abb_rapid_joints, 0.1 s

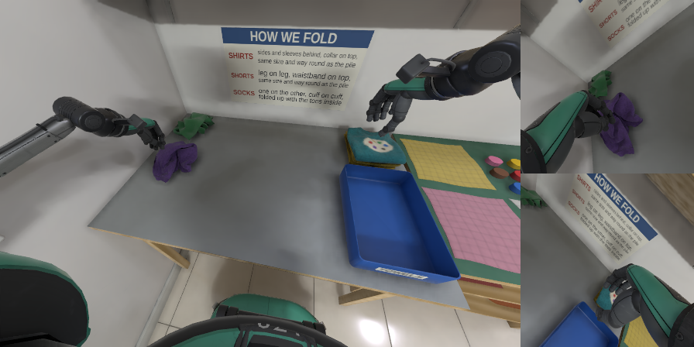R joints 58 52 -32 114 54 -84 28, 542 -216 278, 10 1 -100, 97 22 10, 40, tips 15 19 124, 21 74 125, 4 74 125, -13 75 122, -28 76 109. L joints 7 74 0 108 61 -57 22, 511 416 156, 7 -1 -100, -100 -2 -7, 0, tips 14 -60 119, 24 -50 123, 4 -45 122, -13 -51 122, -28 -53 109. Torso joints 258. Base. Head 9 43. Camera 128 13 528, 64 11 -76, 15 -99 -2
T_ROB_R: MoveAbsJ [57.6,51.9,-32.1,113.7,54.5,-84.5,28.3], vmax, fine, tool0;
T_ROB_R: g_MoveTo 40.0;
T_ROB_R: Set_thumb [15.0,19.3,124.3];
T_ROB_R: Set_index [21.0,74.2,125.2];
T_ROB_R: Set_middle [4.0,74.3,124.9];
T_ROB_R: Set_ring [-12.6,75.0,122.0];
T_ROB_R: Set_little [-27.8,76.5,109.3];
T_ROB_L: MoveAbsJ [7.4,74.3,-0.4,108.2,61.1,-56.8,22.4], vmax, fine, tool0;
T_ROB_L: g_MoveTo 0.0;
T_ROB_L: Set_thumb [14.4,-59.8,118.6];
T_ROB_L: Set_index [23.7,-50.1,122.9];
T_ROB_L: Set_middle [3.7,-45.1,121.8];
T_ROB_L: Set_ring [-12.6,-50.6,121.7];
T_ROB_L: Set_little [-27.6,-52.9,109.2];
Set_torso [258.2];
Set_base [0.0,0.0,0.0];
Set_head [8.7,43.0];

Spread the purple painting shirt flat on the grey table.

T_ROB_R: g_MoveTo 40.2;
T_ROB_R: Set_thumb [15.1,19.1,124.3];
T_ROB_R: Set_middle [4.0,73.5,124.8];
T_ROB_R: Set_ring [-12.6,75.1,122.0];
T_ROB_R: Set_little [-27.7,75.8,109.3];
T_ROB_L: MoveAbsJ [7.2,74.2,-0.4,107.9,61.1,-56.5,22.2], vmax, fine, tool0;
T_ROB_L: Set_thumb [10.4,-42.8,123.6];
T_ROB_L: Set_index [25.7,-55.1,124.9];
T_ROB_L: Set_middle [2.7,-53.1,124.8];
T_ROB_L: Set_ring [-12.6,-53.6,121.7];
T_ROB_L: Set_little [-27.6,-54.9,109.2];
Set_base [0.1,0.0,0.0];
Set_head [8.5,43.0];
